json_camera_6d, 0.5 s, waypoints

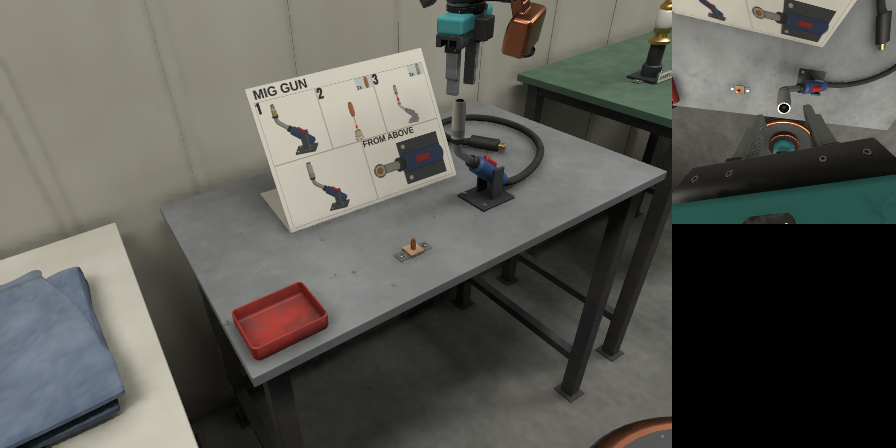R 223 -252 866, 9 82 56, 63 -48 61, 53. Camera 577, -8 -82 -57
{"arm": {"position": [0.223, -0.252, 0.866], "rotation": [-0.775, -0.302, 0.555, 0.626, -0.485, 0.610], "gripper": 0.053}}

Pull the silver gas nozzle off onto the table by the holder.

{"arm": {"position": [0.230, -0.189, 0.907], "rotation": [-0.775, -0.302, 0.555, 0.626, -0.485, 0.610], "gripper": 0.053}}
